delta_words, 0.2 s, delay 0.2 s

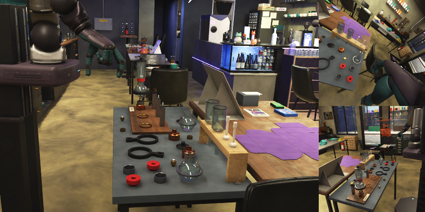R -168 152 957, 0 100 0, 100 0 -7, 81, tips 15 -2 125, 23 92 126, 6 96 125, -10 40 66, -21 39 59. Base. Camera 544, 1 26 97, 100 -3 0

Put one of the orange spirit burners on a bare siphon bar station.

R right 55 down 56 away 45 tipaway 0 close 18t500514500i501494500m500491500r500500499l500500500 B500500500
